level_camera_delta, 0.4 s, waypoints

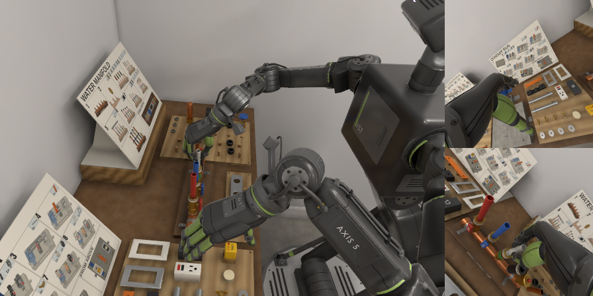R -25 670 759, -2 100 4, -97 -1 -25, 8, tips 15 33 124, 24 55 125, 7 57 126, -10 43 56, -22 42 51. L 36 522 355, 0 100 0, 100 0 8, 96, tips 15 12 123, 21 -106 124, 4 -106 125, -13 -107 122, -28 -104 102. Base. Camera 1635, 5 64 77, 100 -8 0

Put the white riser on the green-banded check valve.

R500499500500500500518t500493500i500511500m500510500r500498503l500500503 L500500500500500500500 B499500500
